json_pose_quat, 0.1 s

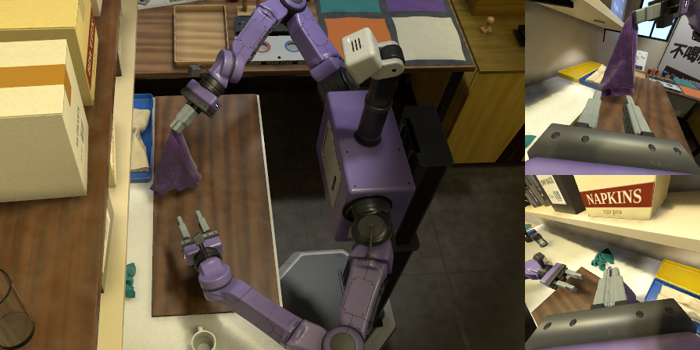R 533 -84 286, 69 59 -43, 65 -76 -2, 2. L 512 109 138, 29 -95 -14, -96 -29 0, 40. Base. Camera 494 979 1540, -11 -58 -81, -99 10 6
{"right": {"position": [0.533, -0.084, 0.286], "rotation": [0.191, -0.794, -0.287, -0.501], "gripper": 0.002}, "left": {"position": [0.512, 0.109, 0.138], "rotation": [0.390, 0.605, -0.451, 0.528], "gripper": 0.040}, "base": [0.000, 0.000, 0.000]}

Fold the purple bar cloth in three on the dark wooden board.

{"right": {"position": [0.530, -0.085, 0.319], "rotation": [0.205, -0.776, -0.303, -0.515], "gripper": 0.004}, "left": {"position": [0.512, 0.108, 0.138], "rotation": [0.391, 0.604, -0.451, 0.528]}}
